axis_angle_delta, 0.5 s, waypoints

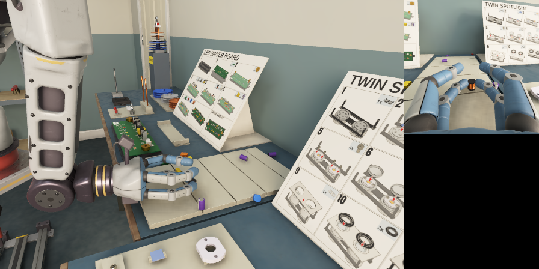R 398 -499 57, 56 -83 -6, -83 -56 5, 28, tips 18 -22 146, 18 22 146, -18 14 147, -18 -14 148. Base. Camera -45 -692 339, 87 32 -37, 35 -94 0

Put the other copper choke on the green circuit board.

position: 0.1 0.2 -0.3; rotation: 0.01 0.00 -1.00 7.2; gripper: 2.8; thumb: 0.0 0.0 0.0; index: 0.0 0.0 0.0; middle: 0.0 -1.0 -0.3; ring: 0.0 1.0 -0.3
base: 0.0 0.0 0.0
